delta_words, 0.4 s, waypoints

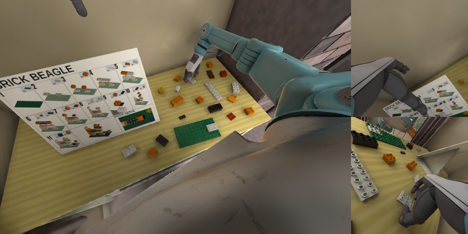R 88 491 500, 0 100 -1, -71 0 -70, 26, tips 16 18 107, 16 76 107, 7 43 73. L -195 90 309, 0 100 0, 53 0 -85, 96, tips 15 12 123, 21 -106 124, 4 -106 125. Base. Camera 1218, 0 88 47, 100 0 0

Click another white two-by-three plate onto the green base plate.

R down 12 tipaway 0 open 1t500499500i500500501m500500501 L right 0
